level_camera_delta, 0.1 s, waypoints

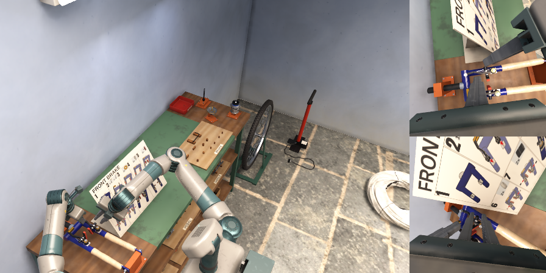R -410 1426 1007, -54 82 17, 80 57 -20, 22. L -481 1405 979, 15 95 28, 89 0 -46, 0. Base. Camera 1568, 4 66 75, 100 -6 0

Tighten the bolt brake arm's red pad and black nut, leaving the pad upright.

R499500500501499499500 L500500501500500500500 B500500500
